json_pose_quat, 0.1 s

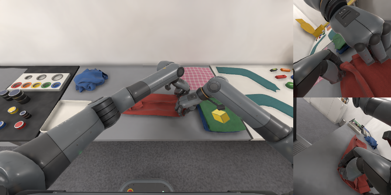R 466 -195 797, 0 0 -100, -1 100 0, 0, tips 16 45 120, 24 58 124, 6 57 123, -13 55 121. L 582 -198 797, 1 -1 -100, 0 100 -1, 0, tips 18 -43 121, 25 -59 124, 6 -59 124, -13 -54 121. Base. Head 0 50. Camera 125 1 1333, 64 0 -76, 0 -100 0
{"right": {"position": [0.466, -0.195, 0.797], "rotation": [0.001, 0.004, -1.000, -0.001], "gripper": 0.000, "thumb": [0.016, 0.045, 0.120], "index": [0.024, 0.058, 0.124], "middle": [0.006, 0.057, 0.123], "ring": [-0.013, 0.055, 0.121]}, "left": {"position": [0.582, -0.198, 0.797], "rotation": [0.003, -0.001, 1.000, -0.004], "gripper": 0.000, "thumb": [0.018, -0.043, 0.121], "index": [0.025, -0.059, 0.124], "middle": [0.006, -0.059, 0.124], "ring": [-0.013, -0.054, 0.121]}, "base": [0.000, 0.000, 0.000], "head": [0.001, 0.872]}

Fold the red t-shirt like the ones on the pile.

{"right": {"position": [0.467, -0.195, 0.796], "rotation": [0.005, 0.004, -1.000, 0.001], "thumb": [0.021, 0.070, 0.107], "index": [0.022, 0.038, 0.115], "middle": [0.006, 0.049, 0.120], "ring": [-0.013, 0.053, 0.121]}, "left": {"position": [0.583, -0.196, 0.794], "rotation": [0.001, -0.001, 1.000, -0.001], "thumb": [0.022, -0.070, 0.107], "index": [0.023, -0.039, 0.116], "middle": [0.006, -0.050, 0.120]}}
